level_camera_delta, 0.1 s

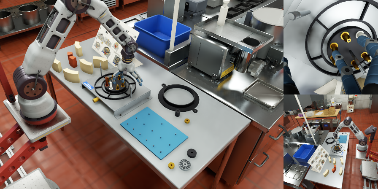R -75 895 1165, -10 99 3, -99 -11 3, 126, tips 19 -95 134, 18 58 147, -18 10 156, -18 -96 134. Base. Camera 1012, 2 65 76, 100 -3 0

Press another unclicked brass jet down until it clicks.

R497500498498499498500t500499500i500500500m500499500r500500500 B500500500
